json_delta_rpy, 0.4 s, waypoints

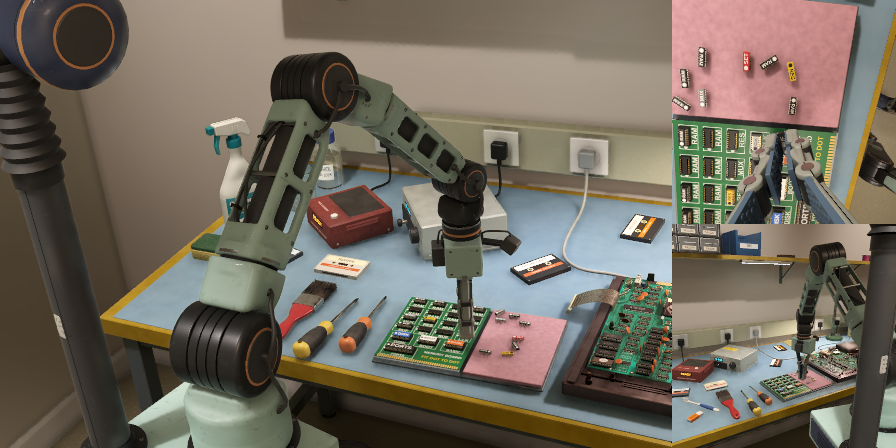R 548 -9 885, -1 -1 -100, -81 -58 1, 6. Base. Camera -585 -769 1815, 65 60 -46, 63 -77 -10

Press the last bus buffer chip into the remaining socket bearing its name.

{"arm": {"position": {"x": 15.8, "y": 54.3, "z": -10.2}, "rotation": {"roll": 0.3, "pitch": -0.3, "yaw": -16.9}, "grip": 0.00}, "base": {"forward": -1.1, "left": 0.5, "turn_left": 0.0}}
